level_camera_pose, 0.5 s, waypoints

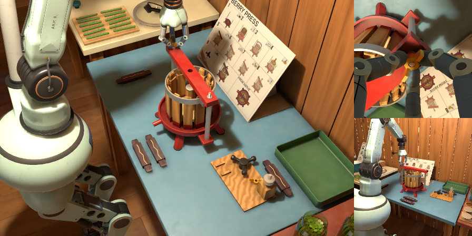R -18 862 1149, 1 100 1, 79 -1 62, 12, tips 0 -16 146, 13 5 146, -10 6 146. Base. Camera 1136, -1 73 68, 100 1 0
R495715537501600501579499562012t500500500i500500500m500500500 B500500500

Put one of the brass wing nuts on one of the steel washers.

R495717537501600500586500450000t500511494i486490492m508495496
